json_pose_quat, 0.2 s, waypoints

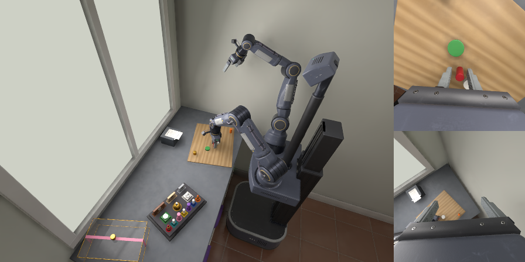R 463 -323 512, 41 -23 -88, -49 -87 0, 105. L 459 -47 31, 0 0 -100, 58 -82 0, 37. Base. Camera 211 963 1169, 26 -67 -70, -93 -36 0
{"right": {"position": [0.463, -0.323, 0.512], "rotation": [0.060, 0.939, -0.246, 0.235], "gripper": 0.105}, "left": {"position": [0.459, -0.047, 0.031], "rotation": [0.000, -0.953, -0.303, 0.002], "gripper": 0.037}, "base": [0.000, 0.000, 0.000]}

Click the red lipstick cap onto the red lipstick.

{"left": {"position": [0.459, -0.047, 0.032], "gripper": 0.000}}
